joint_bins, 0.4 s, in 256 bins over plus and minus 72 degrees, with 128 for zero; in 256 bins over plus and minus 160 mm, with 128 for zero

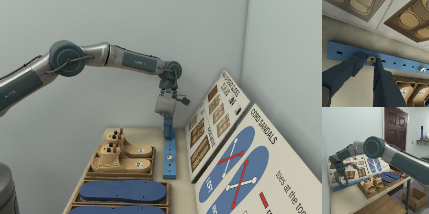R joints 9 55 52 -11 79 -151, 717 -157 27, -13 -17 -98, -57 -79 21, 27. Torso joints 44. Base. Camera 111 -1013 517, 52 78 -34, 83 -56 0

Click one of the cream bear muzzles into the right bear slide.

128 128 128 128 128 128 50 128 128 128 128
